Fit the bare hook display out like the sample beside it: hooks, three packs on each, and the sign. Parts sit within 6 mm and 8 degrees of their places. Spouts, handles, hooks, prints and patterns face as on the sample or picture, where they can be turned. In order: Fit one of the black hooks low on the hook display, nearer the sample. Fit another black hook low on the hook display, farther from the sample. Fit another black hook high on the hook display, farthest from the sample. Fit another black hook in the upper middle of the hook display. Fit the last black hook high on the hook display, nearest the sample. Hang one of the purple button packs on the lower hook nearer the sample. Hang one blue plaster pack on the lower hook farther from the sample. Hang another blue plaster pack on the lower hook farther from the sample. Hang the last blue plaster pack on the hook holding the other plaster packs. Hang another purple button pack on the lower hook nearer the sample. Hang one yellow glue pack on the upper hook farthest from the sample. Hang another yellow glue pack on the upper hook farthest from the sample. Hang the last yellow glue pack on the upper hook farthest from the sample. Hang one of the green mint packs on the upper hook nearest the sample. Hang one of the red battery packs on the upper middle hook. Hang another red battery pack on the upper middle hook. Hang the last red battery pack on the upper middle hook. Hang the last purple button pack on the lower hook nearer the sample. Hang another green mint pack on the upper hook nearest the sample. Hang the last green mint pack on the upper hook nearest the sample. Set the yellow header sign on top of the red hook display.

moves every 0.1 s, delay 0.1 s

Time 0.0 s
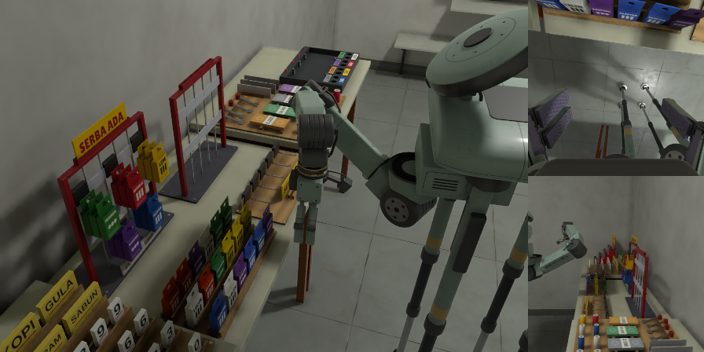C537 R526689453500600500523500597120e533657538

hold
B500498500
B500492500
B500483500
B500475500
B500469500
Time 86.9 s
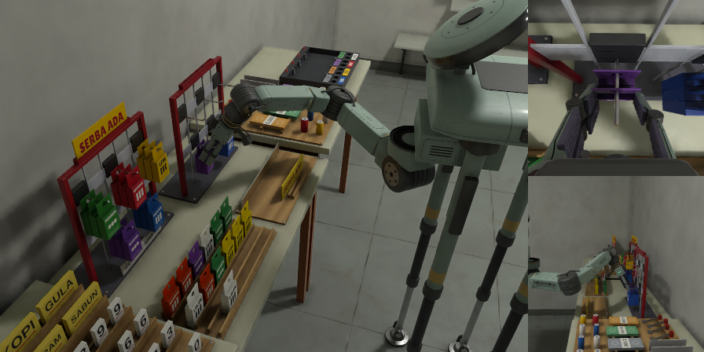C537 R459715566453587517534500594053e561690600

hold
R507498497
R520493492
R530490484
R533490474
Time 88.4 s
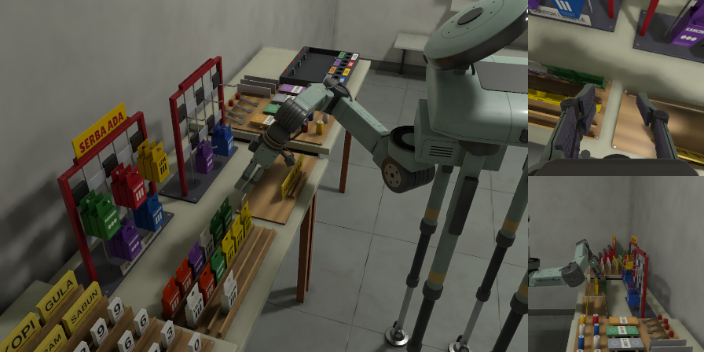C537 R489708519450586507512500599060e554680594

R510509469499496499500e482499487
R505513482e487505492
R501512492
R500506498500499500500
hold
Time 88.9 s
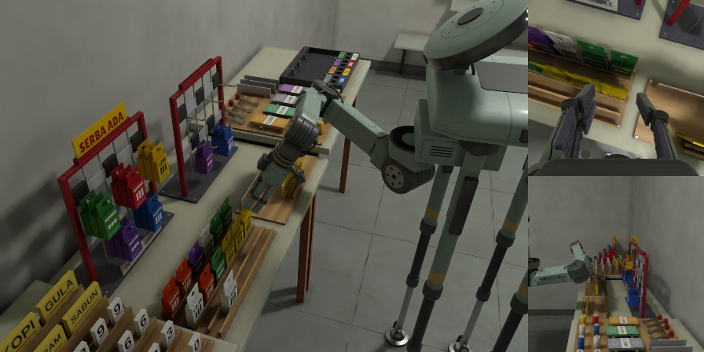C537 R494712505450587503506500600060e546679588

hold
hold
R499511500500501500500
R498521501
R494522502
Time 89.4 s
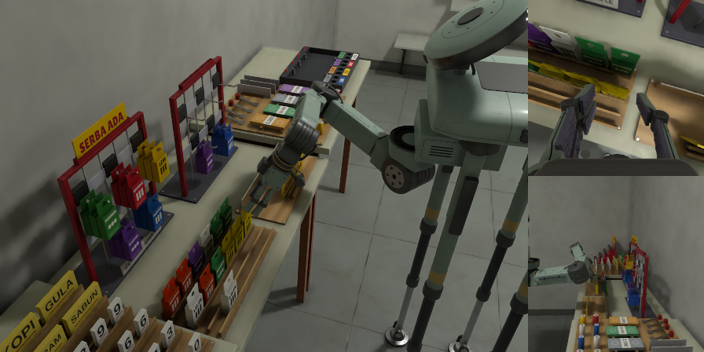C537 R493716505450587503506500600060e546680588

R492519503500502500500
R497511502500508500500
R503505500500515500500
R504502498500519500500
R503504498500518500500e492474484
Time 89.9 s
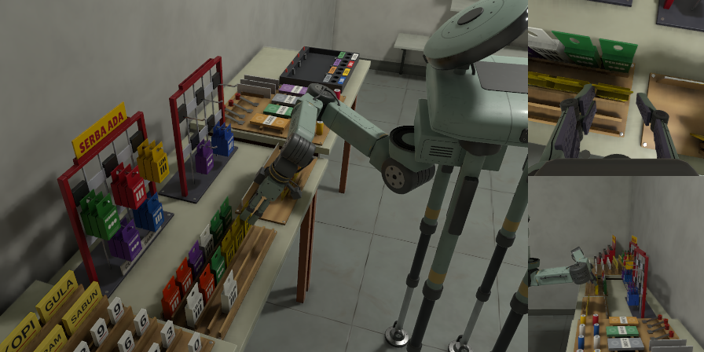C537 R492723505452587513526500597060e542680585

R499509499500511500500e497480490
R495512501500504500500
R496510501
hold
hold
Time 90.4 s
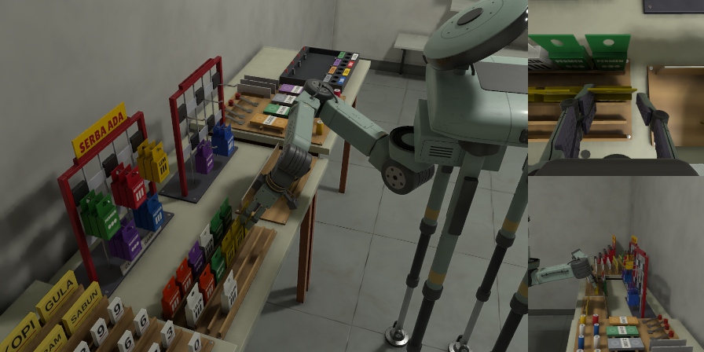C537 R491727505453587518536500593060e541676582

R500500500500500500490
hold
hold
hold
R500498500500500500497
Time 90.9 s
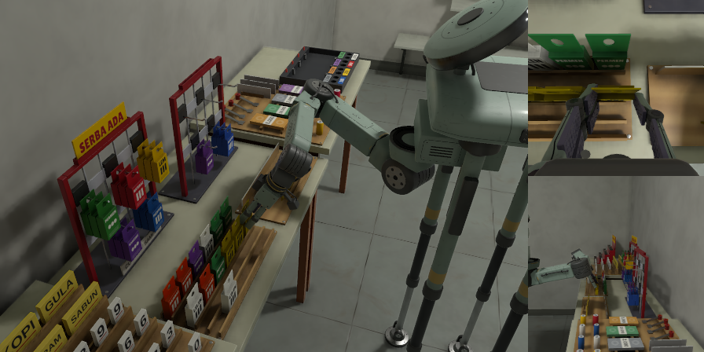C537 R491727505453587518536500593051e541676582

R500490500
R498481501
R491472505500499500496
R485467512500500500508
R488469525
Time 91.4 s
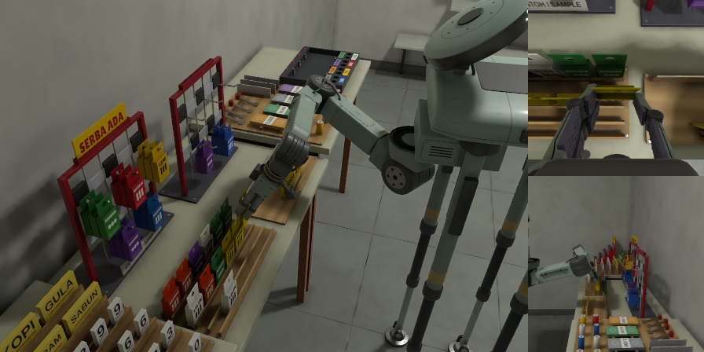C537 R489718507454587518535500594050e542672582

R493472538
R498476545
R501480548e533508526
R503482548
R503482548
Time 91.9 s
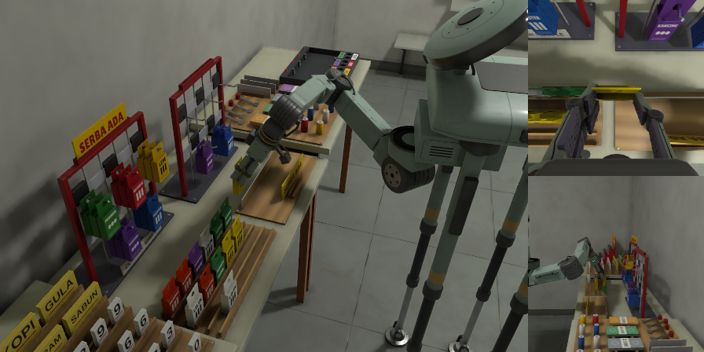C537 R486703532453587517535500594050e560673596

R503482547
R502482547
R502482549
R503482549e531500510
R503482548e535493508
